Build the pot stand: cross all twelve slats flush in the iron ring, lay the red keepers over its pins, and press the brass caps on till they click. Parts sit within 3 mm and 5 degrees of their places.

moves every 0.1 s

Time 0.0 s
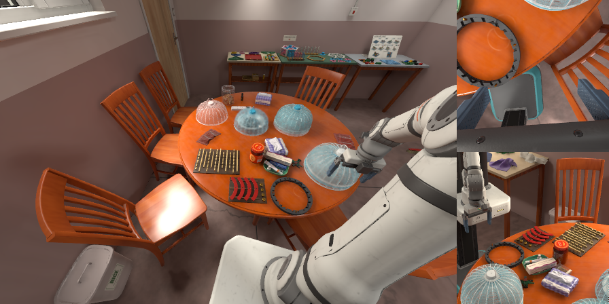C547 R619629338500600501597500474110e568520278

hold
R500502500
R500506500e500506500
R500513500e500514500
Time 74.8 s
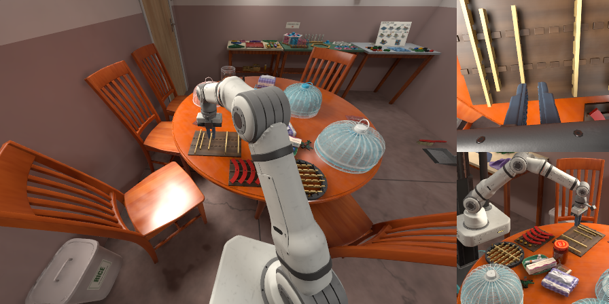C547 R477629399500600500600500496013e516545318

R453502524
R458505521
R472508514
R485509508
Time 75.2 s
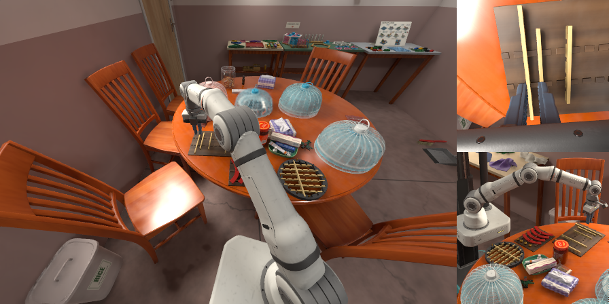C547 R460631407500600500600500496013e506560327

R495506503
hold
hold
hold
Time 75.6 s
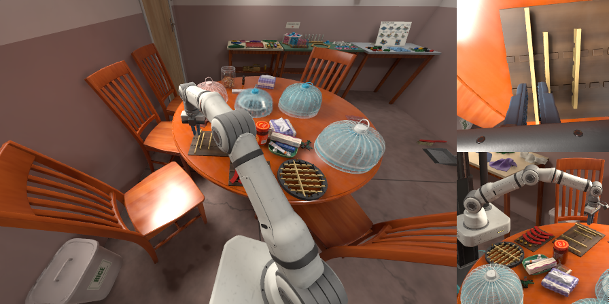C547 R458632408499600500600501496013e505562328

R500505500
R500511500
R500516500
R500517500
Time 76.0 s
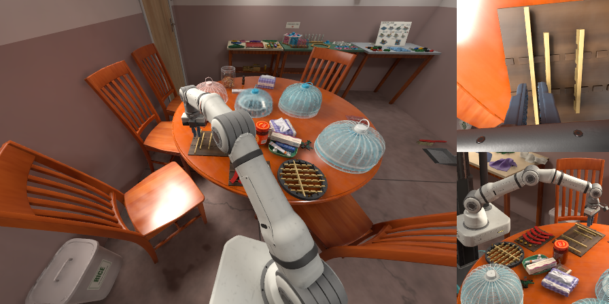C547 R458636408499600500600501496013e505563328

R500517500
R500516500
R501513499
R500508500
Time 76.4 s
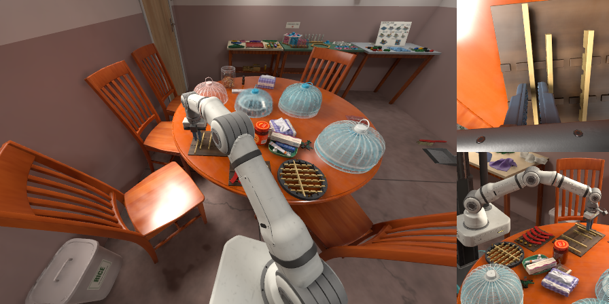C547 R458643408499600500600501496013e504564329

R500503500
hold
R500500499500500500487
hold
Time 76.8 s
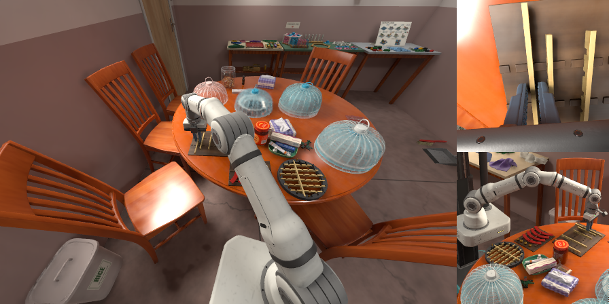C547 R458644408499600500600501496009e504565329

R500500500
hold
hold
hold
R500490500
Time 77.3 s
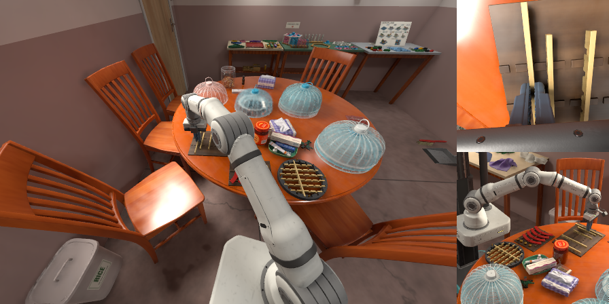C547 R458644408499600500600501496005e504565329

R503481498
R515475489
R529477478500500501500
R539483470500500502500
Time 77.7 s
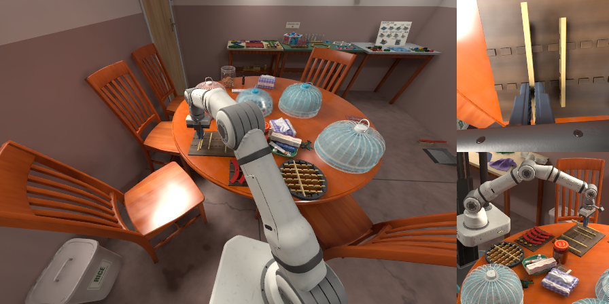C547 R466635402498600501600502496005e509555324

R543492467500500502500
R544498466499500502500
R545499466499500502500
R545499466500500502500
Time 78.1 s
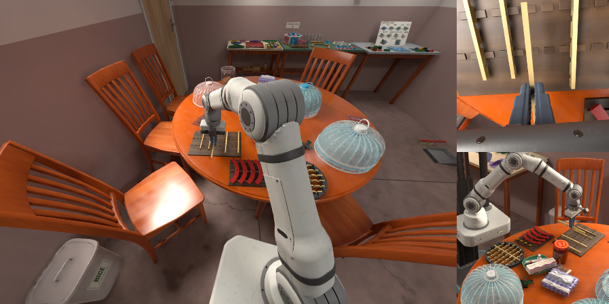C547 R485634388495600501600505496005e521538312

R545500467500500502500
R546499468
R547499469499500502500
R548499471500500502500
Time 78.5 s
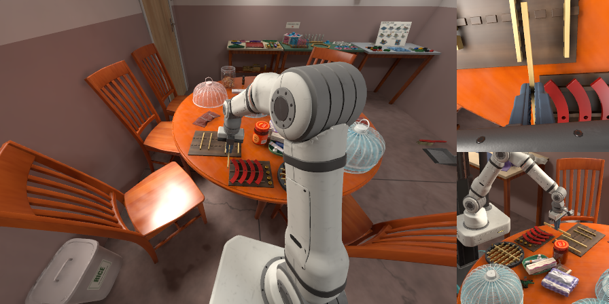C547 R502634377492600501600508496005e532528301

R549500472500500502500
R549500474500500501500
R550500476500500502500
R551499478
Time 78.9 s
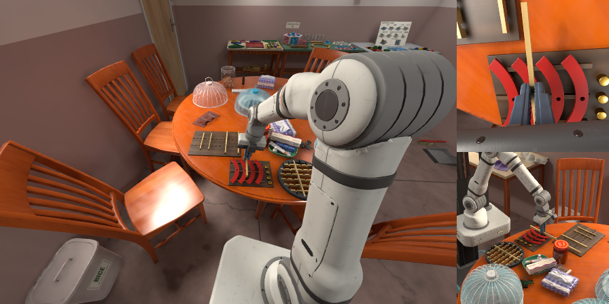C547 R522634366489599501599511496005e541522291

R552500480499500502500
R552500482
R553500483500500502500
R553499484
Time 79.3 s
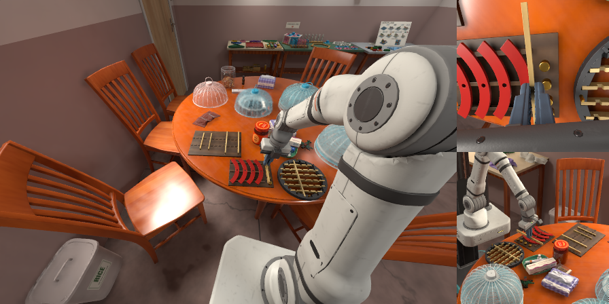C547 R544634359486599501599514496005e549519284

R554499486500500502500
R554500488
R555500488500500502500
R554500488
